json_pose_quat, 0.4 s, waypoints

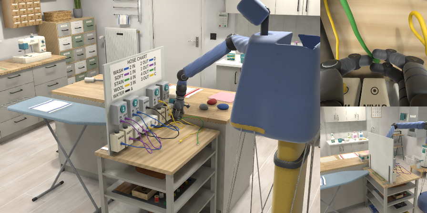R 809 -469 78, 14 1 -99, 4 100 2, 0, tips 0 -13 159, 15 6 161, -15 3 156. Base. Camera -515 1993 1134, 49 -81 -32, -86 -51 -2
{"arm": {"position": [0.809, -0.469, 0.078], "rotation": [0.070, 0.020, 0.997, 0.007], "gripper": 0.000, "thumb": [0.000, -0.013, 0.159], "index": [0.015, 0.006, 0.161], "middle": [-0.015, 0.003, 0.156]}, "base": [0.000, 0.000, 0.000]}

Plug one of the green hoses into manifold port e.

{"arm": {"position": [0.808, -0.469, 0.027], "rotation": [0.067, 0.012, 0.998, 0.011], "thumb": [0.000, -0.004, 0.154], "index": [0.015, -0.004, 0.156], "middle": [-0.015, 0.003, 0.157]}, "base": [0.000, 0.000, -0.001]}
